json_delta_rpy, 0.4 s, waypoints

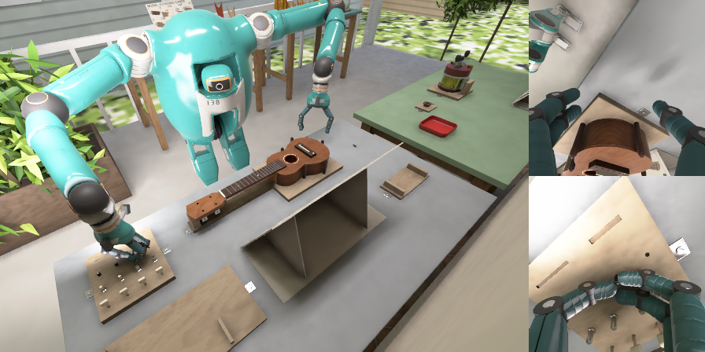R 493 -476 18, 1 0 -100, 50 86 0, 0, tips 0 -9 129, 12 9 131, -12 5 130. L 332 306 59, 18 -21 -96, 77 64 0, 89, tips 0 54 145, 12 -53 147, -12 -53 147. Base. Camera 1004 -347 646, -63 37 -68, 54 84 -3

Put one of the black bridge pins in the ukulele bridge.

{"right": {"position": {"x": -0.1, "y": 0.1, "z": -4.0}, "rotation": {"roll": 0.3, "pitch": 0.4, "yaw": 0.5}, "grip": 0.03, "thumb": {"thumb_x": 0.0, "thumb_y": -2.9, "thumb_z": -0.1}, "index": {"index_x": 0.0, "index_y": 2.0, "index_z": 0.1}, "middle": {"middle_x": 0.0, "middle_y": 3.0, "middle_z": 0.0}}, "left": {"position": {"x": -0.2, "y": -0.1, "z": 0.1}, "thumb": {"thumb_x": 0.0, "thumb_y": 0.0, "thumb_z": -0.1}, "index": {"index_x": 0.0, "index_y": 0.0, "index_z": 0.1}, "middle": {"middle_x": 0.0, "middle_y": -0.4, "middle_z": 0.2}}}
